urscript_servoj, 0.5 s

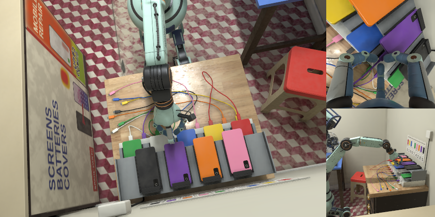R joints 6 20 64 9 49 54, 701 -49 136, 56 3 -83, 37 -90 22, 16, tips 0 -16 132, 14 8 133, -14 9 133. Torso joints 60. Base. Camera 867 -41 1054, -28 -2 -96, 17 98 -7
servoj([0.1119, 0.3489, 1.1152, 0.1487, 0.8595, 0.9500])
rq_move(226)
set_thumb([0.000, -0.016, 0.132])
set_index([0.014, 0.008, 0.133])
set_middle([-0.014, 0.009, 0.133])
set_torso([0.060])
set_base([0.000, 0.000, 0.0000])

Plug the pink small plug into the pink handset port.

servoj([0.1044, 0.1842, 1.2461, -0.0163, 0.9328, 1.2504])
set_thumb([0.000, -0.016, 0.133])
set_index([0.014, 0.008, 0.132])
set_middle([-0.014, 0.008, 0.133])
set_base([0.000, 0.000, -0.0002])
